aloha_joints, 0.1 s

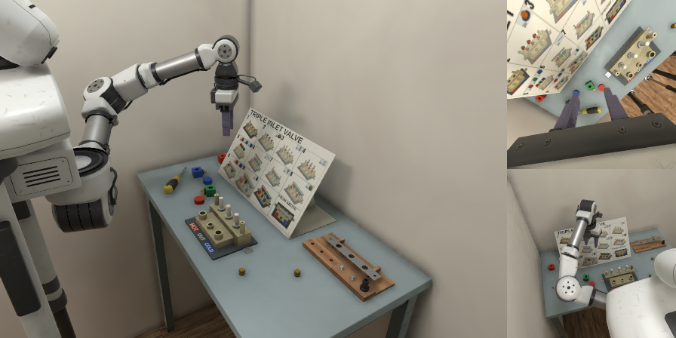R joints -73 110 66 98 65 109 3, 665 149 246, 0 0 -100, -61 -79 1, 45. Torso joints 545. Base. Camera 208 -750 646, 46 76 -47, 86 -51 1
[-1.271, 1.913, 1.156, 1.718, 1.143, 1.903, 0.060, 0.41, 0.545, 0.000, 0.000, 0.000]

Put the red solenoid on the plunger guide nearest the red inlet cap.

[-1.275, 1.910, 1.205, 1.576, 1.203, 1.914, 0.110, 0.41, 0.545, 0.000, 0.000, 0.000]
